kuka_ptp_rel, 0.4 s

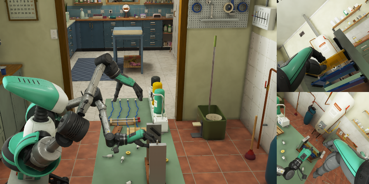R joints 152 34 -90 82 -80 99 -130, 484 -115 453, 0 0 -100, 100 0 0, 96, tips 15 -12 123, 21 106 124, 4 106 125, -13 107 122, -28 104 102. L joints 118 9 -115 101 6 -77 117, 613 -113 176, 80 -16 -58, -58 9 -81, 1, tips 15 -39 124, 24 -55 125, 6 -55 125, -10 -43 56, -22 -42 50. Torso joints 189. Base. Camera 252 -1363 984, 21 91 -37, 97 -23 -1

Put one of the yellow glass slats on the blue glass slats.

R: PTP_REL {A1 -0.03, A2 -0.03, A3 -0.02, A4 -0.06, A5 -0.02, A6 -0.02, A7 -0.03}
L: PTP_REL {A1 0.01, A2 0.14, A3 -0.08, A4 0.05, A5 -0.20, A6 0.30, A7 -0.08}
L: GRIP(4.9)
L: SET_thumb({thumb_x -1.1, thumb_y 14.4, thumb_z 4.4})
L: SET_index({index_x 0.5, index_y -9.7, index_z 3.0})
L: SET_middle({middle_x 0.2, middle_y -8.5, middle_z 2.4})
